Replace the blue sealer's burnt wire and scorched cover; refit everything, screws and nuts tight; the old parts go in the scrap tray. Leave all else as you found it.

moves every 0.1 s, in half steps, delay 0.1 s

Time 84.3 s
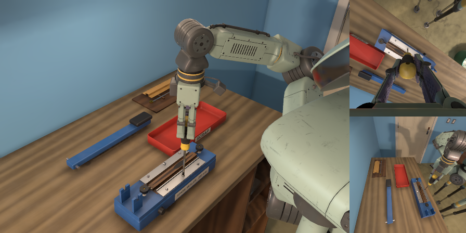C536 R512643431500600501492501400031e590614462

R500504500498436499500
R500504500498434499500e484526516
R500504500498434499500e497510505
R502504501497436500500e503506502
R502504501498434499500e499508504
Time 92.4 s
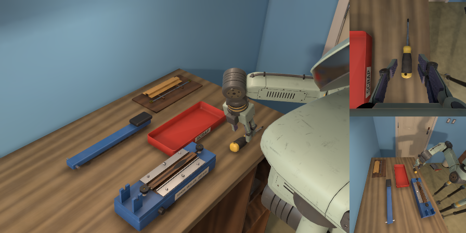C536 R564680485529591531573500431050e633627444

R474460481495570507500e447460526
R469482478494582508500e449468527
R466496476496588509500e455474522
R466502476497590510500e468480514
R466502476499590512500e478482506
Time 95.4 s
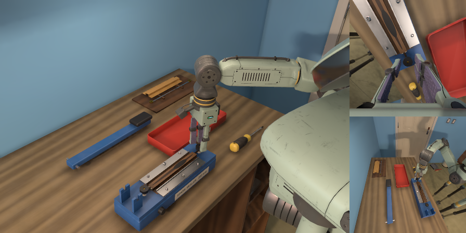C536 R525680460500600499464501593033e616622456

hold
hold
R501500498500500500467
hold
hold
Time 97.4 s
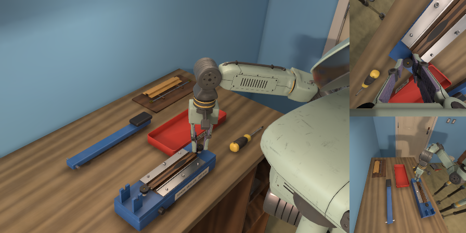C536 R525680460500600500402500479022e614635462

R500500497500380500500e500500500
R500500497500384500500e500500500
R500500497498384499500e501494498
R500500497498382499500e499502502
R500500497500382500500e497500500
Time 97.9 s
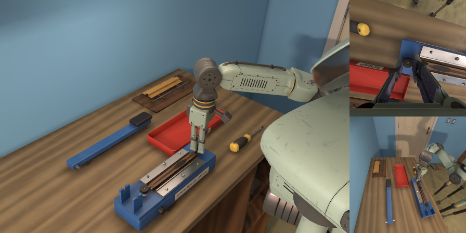C536 R525680460500600500473500404022e614635462

R500500497500382500500e498508503
R501500498500382500500e498498499
R501500498500382500500e499506502
R501500498500380500500e501498498
R501500498500380500500e501498498
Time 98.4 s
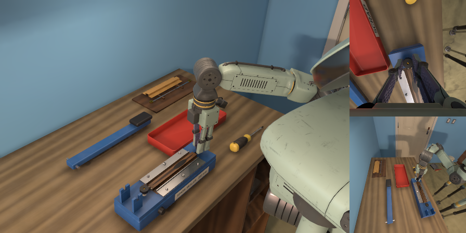C536 R525680460500600500573500432022e614636462

R501500498500384500500e501498498
R501500498500382500500e502494497
R501500498500382500500e500500500
R500500500500382500500e499502502
R500500500500382500500e498506503
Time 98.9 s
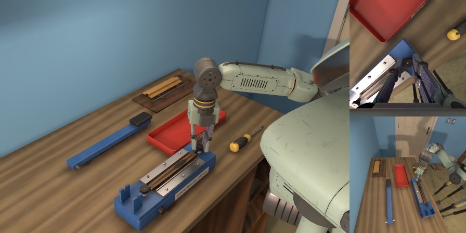C536 R525680460500600500594500533022e614636462

R500500500500382500500e501496498
R500500500500382500500e499506502
R500500500500390500500
R500500500500432500500e493524510
hold
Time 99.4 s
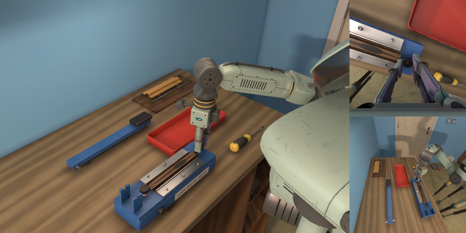C536 R525680460500600500528500596022e613639463

hold
hold
R500500500500550500510
R500500500500600500500e507456483
R500500500500618500500
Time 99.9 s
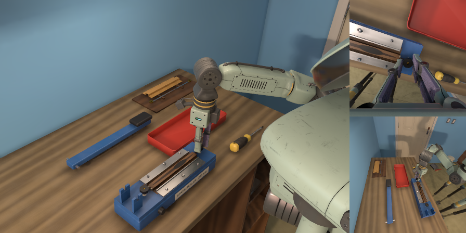C536 R525680460500600500560500580030e614635462

R500498500500618500500e507444476
R500500500500622500500
R500500500500622500500e502472487
R500500500500618500500e499504502
R500500500500622500500e500500500
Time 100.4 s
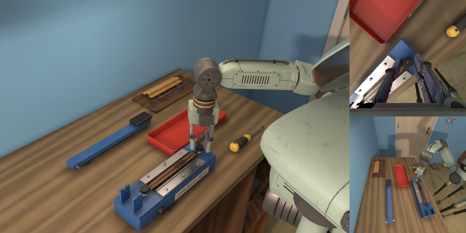C536 R525680460500600500598500482032e615626458

R500500500500618500500e500500500
R500500500500618500500e500506503
R500500500500620500500e500500500
R500500500500622500500e499502502
R500500500500622500500e500494497
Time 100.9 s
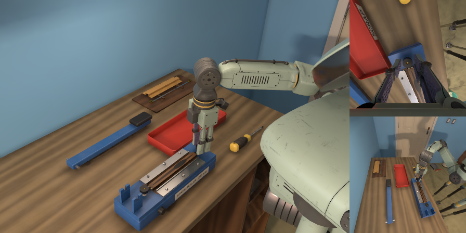C536 R525680460500600500527500404032e615626458

R500500500500622500500e498498499
R502500501500622500500e500508503
R500500500500618500500e500500500
R500500500500620500500e500500500
R500500500500618500500e501496498
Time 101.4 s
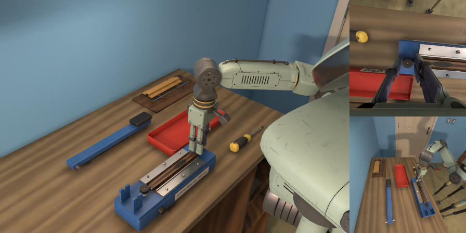C536 R525680460500600500425500434032e615626458

R500500500500622500500e501496498
R500500500500622500500e500506503
R500500500500618500500e500502500
R500500500500622500500e503500500
R500500500500622500500e501498498
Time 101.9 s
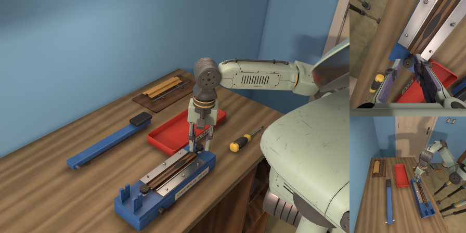C536 R525680460500600500408500539032e615626458

R500500500500604500487e502504501
R500500500500522500500
R500500500500430500500
R500500500500390500500
R500500500500378500500e492542519
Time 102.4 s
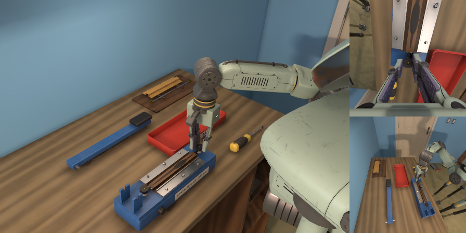C536 R526680460500600500406500535022e614634461

R498500499500380500500e498512506
R498500499500378500500e500498500
R498500499500378500500e499502502
R498500499500378500500e501496498
R498500499498380499500e499500502
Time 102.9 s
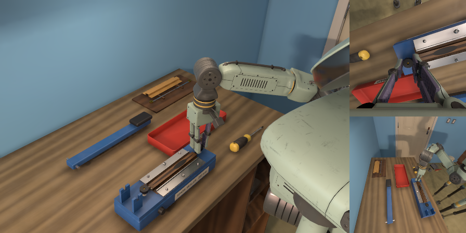C536 R526680460500600500427500432022e614635462

R498500499498378499500e498494499
R498500499500380500500e501496498
R500500497500380500500e500502500
R500500497500378500500e501496498
R500500497500378500500e499504502
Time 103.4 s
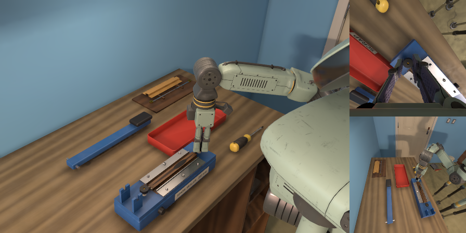C536 R525680460500600501531500405022e614635462

R500500497498380499500e499502502
R500500497498380499500e500508503
R500500497500380500500e501498498
R501500498500380500500e501498498
R501500498500378500500e501498498
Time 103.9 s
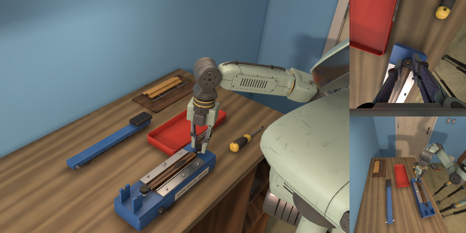C536 R525680460500600501599500485022e614635462

R501500498500378500500e501498498
R501500498500380500500e500502500
R501500498500382500500e500494497
R501500498500380500500e499506502
R500500500500386500500
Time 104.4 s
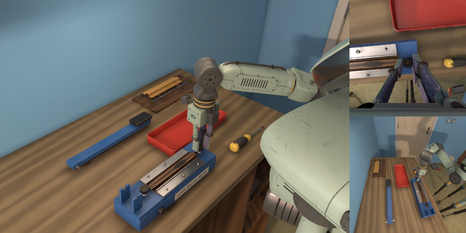C536 R525680460499600500555500584022e614636462

R500500500500432500500e490524510
R500500500500476500500
hold
hold
R500500500500550500510
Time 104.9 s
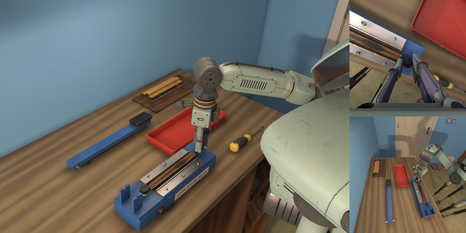C536 R525680460499600500527500596022e614639463

R500500500500600500500e507458483
R500500500500620500500e509442477
R500500500500620500500e507442476
R500500500500622500500
R502500501500622500500e502474487
